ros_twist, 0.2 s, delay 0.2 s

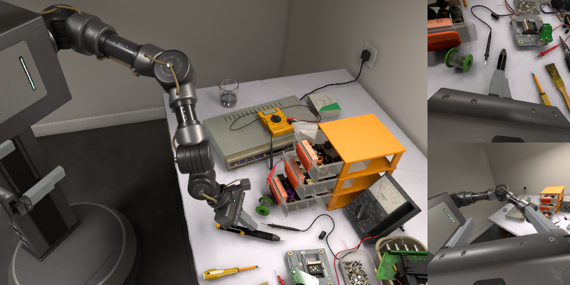R 467 -138 1205, -8 99 -7, 99 8 -7, 110. L 753 200 790, 65 21 -73, 30 -95 0, 0. Camera 960 -313 1649, -39 60 -70, 84 54 -1

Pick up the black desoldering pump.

right_twist: {linear: {x: 0.000, y: 0.000, z: 0.000}, angular: {x: 0.00, y: 0.00, z: 0.00}}
right_gripper: {position: 0.110}
left_twist: {linear: {x: -0.155, y: -0.036, z: 0.075}, angular: {x: 0.00, y: 0.00, z: 0.00}}
left_gripper: {position: 0.036}
